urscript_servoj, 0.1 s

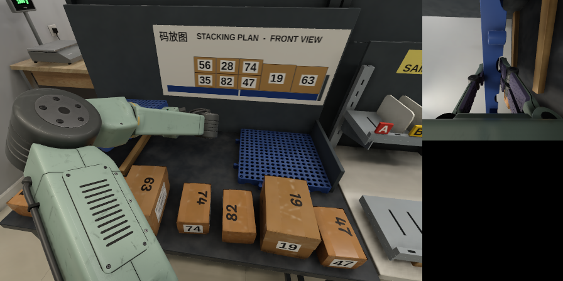R joints -46 119 115 104 135 104 -32, 823 221 994, 40 90 -16, -7 -15 -99, 26. Torso joints 611. Base. Head -1 38. Camera 242 -2 1353, 79 -2 -61, -2 -100 0
servoj([-0.7966, 2.0772, 2.0019, 1.8147, 2.3637, 1.8124, -0.5613])
rq_move(199)
set_torso([0.611])
set_base([0.000, 0.000, 0.0000])
set_head([-0.0247, 0.6597])

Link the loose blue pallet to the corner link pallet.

servoj([-1.0033, 2.0845, 1.8506, 2.0405, 2.4505, 1.7564, -0.5076])
rq_move(211)
set_base([0.000, 0.000, -0.0001])
set_head([-0.0275, 0.6600])
